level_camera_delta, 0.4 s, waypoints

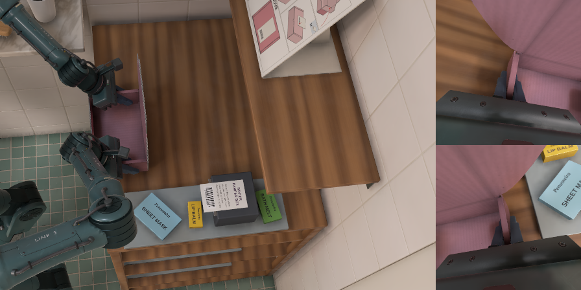R -79 1361 533, 61 78 10, 15 1 -99, 9. L -109 1361 741, 61 79 9, 16 -1 -99, 9. Base. Camera 2156, 10 91 41, 99 -11 0

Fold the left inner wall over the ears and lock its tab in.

R500501500499500501498 L500501500499500500497 B525475566
